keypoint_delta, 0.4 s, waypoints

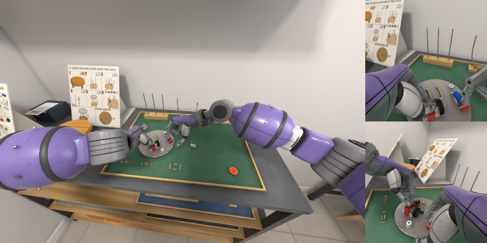R -38 362 332, -40 89 -24, -74 -16 65, 21, tips 15 22 124, 15 73 126, 6 43 74, -10 40 66. L -130 371 326, 42 86 28, 55 1 -84, 0, tips 19 -40 123, 17 -51 124, 6 -45 63, -10 -43 56. Base. Head 0 39. Camera 426, 0 63 78, 100 0 0

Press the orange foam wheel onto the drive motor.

R563496422537522594530515561t500500500i500499499m500501500r500500500 L500510501501501494496502502t498493498i501505499m500500499r500499500 B500500500 E500500
